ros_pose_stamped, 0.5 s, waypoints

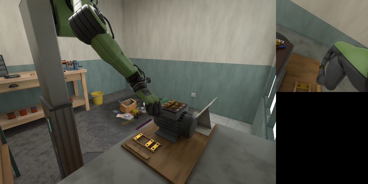R 139 -563 176, 1 -21 -98, -26 -95 19, 2, tips 18 34 106, 19 58 107, 7 44 63, -10 42 56. Base. Camera -271 -861 469, 68 66 -32, 70 -72 -1
pose: {position: {x: 0.1390, y: -0.5629, z: 0.1763}, orientation: {x: 0.986, y: -0.131, z: 0.020, w: 0.101}}
gripper: {position: 0.0021}
thumb: {thumb_x: 0.0182, thumb_y: 0.0341, thumb_z: 0.1055}
index: {index_x: 0.0190, index_y: 0.0581, index_z: 0.1073}
middle: {middle_x: 0.0067, middle_y: 0.0444, middle_z: 0.0633}
ring: {ring_x: -0.0100, ring_y: 0.0424, ring_z: 0.0561}
base: {forward: 0.0000, left: 0.0000, turn_left: 0.000}

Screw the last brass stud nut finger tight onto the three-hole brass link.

pose: {position: {x: 0.2762, y: -0.5494, z: 0.2170}, orientation: {x: 0.986, y: -0.136, z: 0.010, w: 0.098}}
gripper: {position: 0.0000}
thumb: {thumb_x: 0.0185, thumb_y: 0.0379, thumb_z: 0.1033}
index: {index_x: 0.0192, index_y: 0.0540, index_z: 0.1054}
middle: {middle_x: 0.0067, middle_y: 0.0445, middle_z: 0.0632}
ring: {ring_x: -0.0100, ring_y: 0.0424, ring_z: 0.0560}
